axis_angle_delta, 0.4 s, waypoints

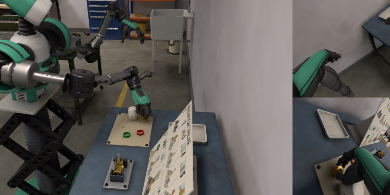R 535 38 41, 0 0 -100, 62 -79 0, 16, tips 15 30 124, 24 60 125, 6 63 125, -10 40 62, -21 39 56. L 420 424 299, 0 0 -100, -100 0 0, 96, tips 15 12 123, 21 -106 124, 4 -106 125, -13 -107 122, -28 -104 102. Base. Camera 666 -1027 726, -10 87 -48, 99 11 0

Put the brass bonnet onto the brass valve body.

right position: 0.0 -0.1 0.5; gripper: 0.1; thumb: 0.1 1.2 -0.3; index: -0.1 -0.4 -0.1; middle: 0.0 -0.7 -0.2; ring: 0.0 0.0 -0.4; little: 0.0 0.0 -0.3
left position: 0.0 0.0 0.0
base: 0.0 0.0 0.0
